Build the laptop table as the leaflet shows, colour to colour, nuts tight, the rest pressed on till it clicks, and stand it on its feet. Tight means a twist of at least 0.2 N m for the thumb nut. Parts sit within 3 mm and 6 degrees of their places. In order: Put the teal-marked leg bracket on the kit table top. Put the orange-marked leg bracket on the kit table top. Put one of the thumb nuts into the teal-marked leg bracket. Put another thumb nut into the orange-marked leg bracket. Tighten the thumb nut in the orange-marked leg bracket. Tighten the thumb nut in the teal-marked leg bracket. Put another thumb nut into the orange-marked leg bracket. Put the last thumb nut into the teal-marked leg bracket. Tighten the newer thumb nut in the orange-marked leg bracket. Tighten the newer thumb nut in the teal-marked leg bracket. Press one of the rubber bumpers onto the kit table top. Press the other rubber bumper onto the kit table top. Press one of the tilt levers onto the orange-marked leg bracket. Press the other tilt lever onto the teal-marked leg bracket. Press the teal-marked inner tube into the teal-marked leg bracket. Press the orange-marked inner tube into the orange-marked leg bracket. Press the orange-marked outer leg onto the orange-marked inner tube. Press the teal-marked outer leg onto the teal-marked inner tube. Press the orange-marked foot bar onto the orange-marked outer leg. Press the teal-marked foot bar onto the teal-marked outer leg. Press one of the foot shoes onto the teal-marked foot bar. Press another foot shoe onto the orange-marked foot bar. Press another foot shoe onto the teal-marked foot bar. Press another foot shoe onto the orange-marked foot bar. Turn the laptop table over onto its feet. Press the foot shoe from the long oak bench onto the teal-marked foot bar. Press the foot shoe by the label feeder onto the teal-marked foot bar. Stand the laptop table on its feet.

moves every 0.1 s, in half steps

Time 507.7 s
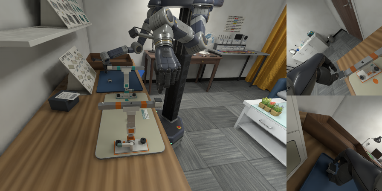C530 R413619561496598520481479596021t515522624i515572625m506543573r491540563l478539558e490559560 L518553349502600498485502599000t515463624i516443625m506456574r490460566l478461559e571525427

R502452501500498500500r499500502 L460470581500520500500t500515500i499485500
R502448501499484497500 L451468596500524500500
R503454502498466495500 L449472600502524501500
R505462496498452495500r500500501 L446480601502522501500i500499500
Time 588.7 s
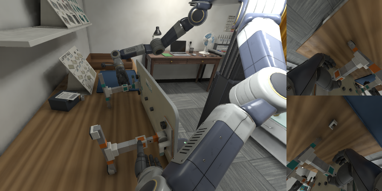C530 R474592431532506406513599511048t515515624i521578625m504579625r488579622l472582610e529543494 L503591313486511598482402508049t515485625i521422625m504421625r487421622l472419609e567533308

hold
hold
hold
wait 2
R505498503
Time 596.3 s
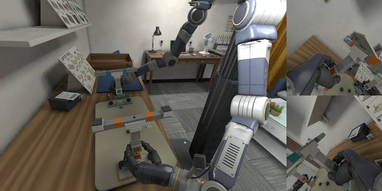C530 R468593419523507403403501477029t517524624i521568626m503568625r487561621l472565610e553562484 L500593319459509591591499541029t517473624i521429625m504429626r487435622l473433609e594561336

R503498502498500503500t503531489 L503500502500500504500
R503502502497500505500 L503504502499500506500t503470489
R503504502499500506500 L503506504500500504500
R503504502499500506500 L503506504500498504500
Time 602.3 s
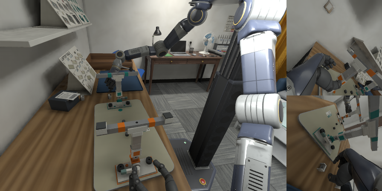C530 R449608444453587489522500402021t515521624i515572625m506543575r490540567l479539560e536548498 L507592301458508591591506541051t515486624i521420626m504420626r488420622l473418609e584552321

R502528501502498505500
hold
hold
hold
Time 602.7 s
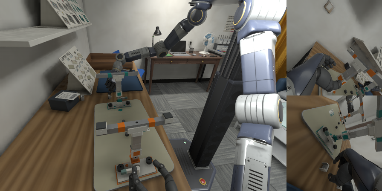C530 R449611444451587489522500402021t515521624i515572625m506543575r490540567l479539560e536549497 L507592301458508591591506541051t515486624i521420626m504420626r488420622l473418609e584552321

R503512502
R503526502500502500500
R503532502
R503530504500502500500
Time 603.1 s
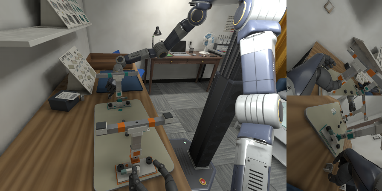C530 R449617444451587490521500402021t515521624i515572625m506543575r490540567l479539560e536549495 L507592301458508591591506541051t515486624i521420626m504420626r488420622l473418609e584552321

R502526501
R502520501
R503510502
R503502502
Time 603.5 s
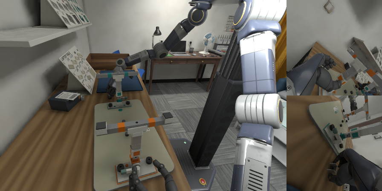C530 R449620444451587490521500402021t515521624i515572625m506543575r490540567l479539560e535550493 L507592301458508591591506541051t515486624i521420626m504420626r488420622l473418609e584552321

hold
Rt500504500i500497500
Rt500505500i500496500
Ri500496500
Rt500504500i500496500
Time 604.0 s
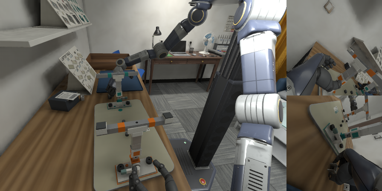C530 R449620444451587490521500402015t515526624i515568625m506543575r490540567l479539560e535550493 L507592301458508591591506541051t515486624i521420626m504420626r488420622l473418609e584552321

Ri500496500
Rt500503500i500496500
Ri501496499m500500499r500500499l500500499
Rt501511497i502489497m500500497r500500497l500501498
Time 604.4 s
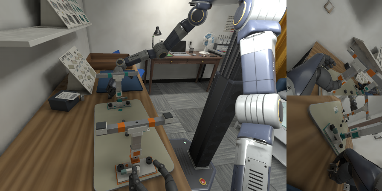C530 R449620444451587490521500402012t515527624i516566625m506543574r490540566l478539559e535550493 L507592301458508591591506541051t515486624i521420626m504420626r488420622l473418609e584552321

Rt502519494i503482494l501500497
Rt502520493i502481493m500500497r500500497l501501497
R501494503t502520494i502480493m500500497r500500497
R505476507i503480493m500500497r500500497l501501498
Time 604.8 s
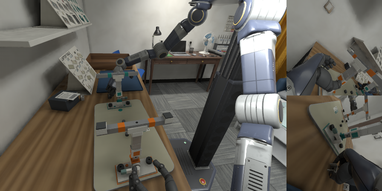C530 R449620444451587490521500402010t515529624i515565625m507543571r490540562l479540556e535550493 L507592301458508591591506541051t515486624i521420626m504420626r488420622l473418609e584552321

R508458514500502500500m500500497r500500497l500500498
R517464528500512500500m500500497r500500497l500500498
R524478536500522500500e547518535
R523488538500530500500m500500497r500501497l500501498
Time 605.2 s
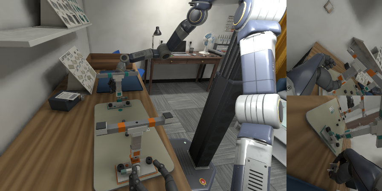C530 R453613451450587496509501400010t515529624i515565625m507543567r490540559l479540554e543553500 L507592301458508591591506541051t515486624i521420626m504420626r488420622l473418609e584552321

R522494535500534500500
R521496532500536500500
R520496534500536500500m500501498r500501499l500501498
R520496534499536502500
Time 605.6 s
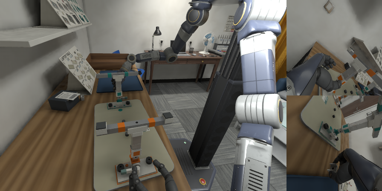C530 R457612459451587510481500402010t515529624i515565625m507544564r490541557l478542551e556558502 L507592301458508591591506541051t515486624i521420626m504420626r488420622l473418609e584552321

R520496534499536502500
R518498533500536500500m500501499r499501499
R518498533500536500500
R520496534500538500500
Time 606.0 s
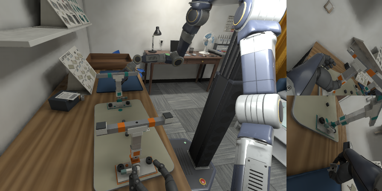C530 R461612467455587522454499411011t515529624i515565625m507545563r490542556l478542551e568564496 L507592301458508591591506541051t515486624i521420626m504420626r488420622l473418609e584552321

R520496534500538500500
R520498534500536500500
R520498534503536499500
R517498535503536499500
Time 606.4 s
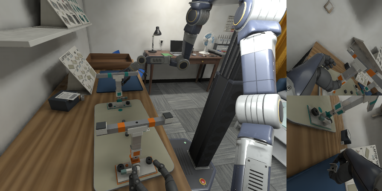C530 R465611474463587533433500425011t515529624i515565625m507545563r490542556l478542551e576567487 L507592301458508591591506541051t515486624i521420626m504420626r488420622l473418609e584552321

R517498535500536500500
R519498536500536500500
R519496536500536500500
R519496536500536500500
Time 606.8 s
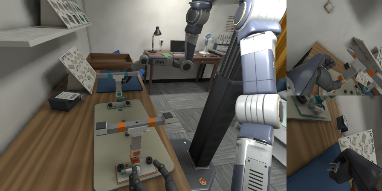C530 R470611483475587542413499450011t515529624i515565625m507545563r490542556l478542551e581568479 L507592301458508591591506541051t515486624i521420626m504420626r488420622l473418609e584552321

R518498533502536501500
R517498535502536501500
R517502535501534498500
R511518525501524498500
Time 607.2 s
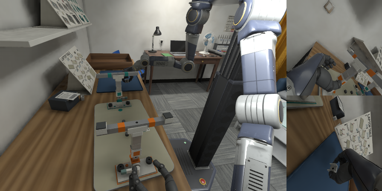C530 R474611490487587548403500474011t515529624i515565625m507545563r490542556l478542551e582569477 L507592301458507591591506541051t515486624i521420626m504420626r488420622l473418609e584552321

R507534513500512500500
R503538506
R503532502
R502516501
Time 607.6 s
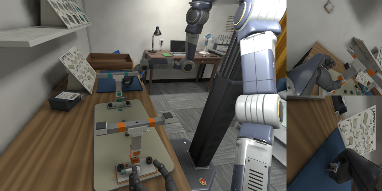C530 R474618491489587548403500477011t515529624i515565625m507545563r490542556l478542551e582569476 L507592301458508591591506541051t515486624i521420626m504420626r488420622l473418609e584552321

R502504501
R502500501
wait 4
R501500503
hold
hold
Rt501515496i502485496r500501500
Rt501505499i501495499r500501500
Rt500499500i500501500r500499500
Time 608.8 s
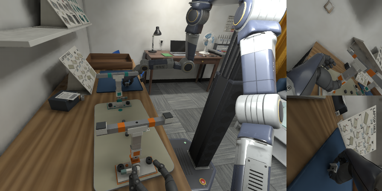C530 R474619491489587548403500477011t515529624i515565625m507545563r490543556l478542551e582569477 L507592301458508591591506541051t515486624i521420626m504420626r488420622l473418609e584552321

Rt500498500i500502500r500499500
Rt500497500i500503500
Rt500496500i500504500
Rt500495500i500504500m500499505r500500503l500498504
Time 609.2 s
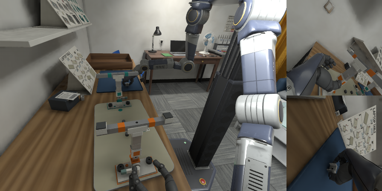C530 R474619491489587549403500477017t515525624i515569625m507545563r490542556l478542551e582569477 L507592301458508591591506541051t515486624i521420626m504420626r488420622l473418609e584552321

Rm500498507r500499503l500499503
R502496501m500498507r500499507l501498505
R502476501m500500506l501499503
R501456503498500499500m500500505
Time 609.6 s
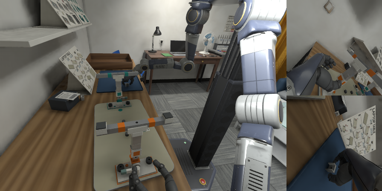C530 R474618491489587548403500477021t515521624i515572625m507543570r490541562l478540555e582569476 L507592301458508591591506541051t515486624i521420626m504420626r488420622l473418609e584552321

R502460505488502498500r500500502l500500502
R501474507475500495500r500500502
R500484509468500491500r500500502l500500502
R500490512462500490500e478494540
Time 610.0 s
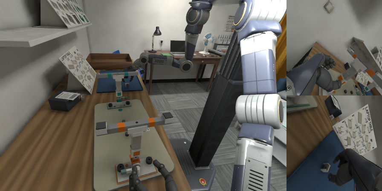C530 R474611491492594534403500477021t515521624i515572625m507543574r490541565l478539558e580568480 L507592301458507591591506541051t515486624i521420626m504420626r488420622l473418609e584552321

R500492512459500491500l501500501
R500490512457500490500l501500501
R499490511454500488500
R500490512451500489500
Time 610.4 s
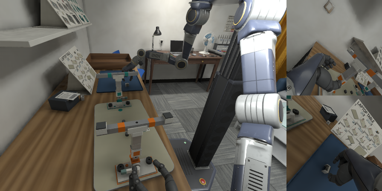C530 R474609492500600502403501477021t515521624i515572625m507543574r490541566l479539559e574566489 L507592301458507591591506541051t515486624i521420626m504420626r488420622l473418609e584552321

R500492512451500489500
R498492512449500488500
R498492512445500488500
R500492512445500488500
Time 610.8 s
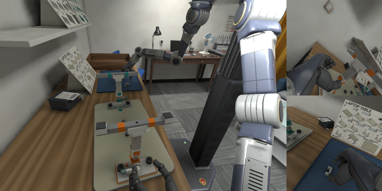C530 R474607493510593463403501476021t515521624i515572625m507543574r490541566l479539559e567563499 L507592301458508591591506541051t515486624i521420626m504420626r488420622l473418609e584552321

R500492512445500488500
R500496509449500490500
R501516507467500493500
R501534503486500497500
